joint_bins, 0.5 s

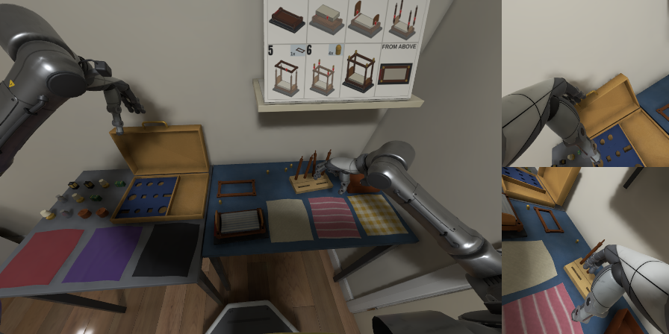R joints 9 55 -8 131 58 -76 10, 527 -331 125, 1 2 -100, 84 55 1, 83, tips 10 1 134, 25 101 136, 7 100 135, -11 43 71. L joints 52 63 -19 122 63 -102 52, 619 319 372, 0 0 -100, -100 0 0, 104, tips 9 10 133, 25 -112 135, 7 -113 135, -11 -113 131. Torso joints 710. Base. Head -4 45. Camera 136 -6 631, 70 -5 -71, -7 -100 0

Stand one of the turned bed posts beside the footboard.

127 129 140 101 107 127 154 168 129 133 128 128 123 128 128 122 128 128 128 128 128 128 128 128 128 128 128 255 128 128 128 128 128 128 128 128 128 128 128 128 128 128 128 128 128 128
